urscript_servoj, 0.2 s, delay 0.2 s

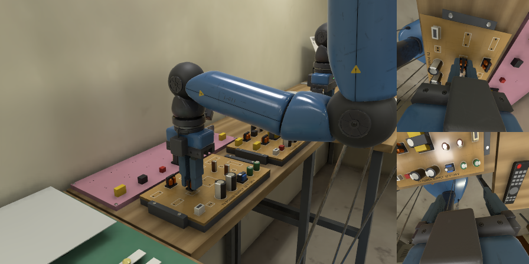R joints 13 -32 137 0 -105 -13, 231 -250 93, 0 0 -100, 0 -100 0, 94. L joints 3 -13 115 0 -101 87, 350 232 38, 0 0 -100, 100 0 0, 17. Torso joints 744. Camera -67 723 382, 59 -74 -34, -79 -61 -4
servoj([0.2260, -0.5624, 2.3976, -0.0001, -1.8353, -0.2261]) # right
rq_move(0) # right
servoj([0.0603, -0.2341, 2.0043, 0.0004, -1.7711, 1.5138]) # left
rq_move(209) # left
set_torso([0.744])

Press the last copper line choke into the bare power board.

servoj([0.2255, -0.5613, 2.3967, -0.0003, -1.8359, -0.2256]) # right
servoj([0.0608, -0.2356, 1.9868, 0.0007, -1.7511, 1.5135]) # left
rq_move(235) # left
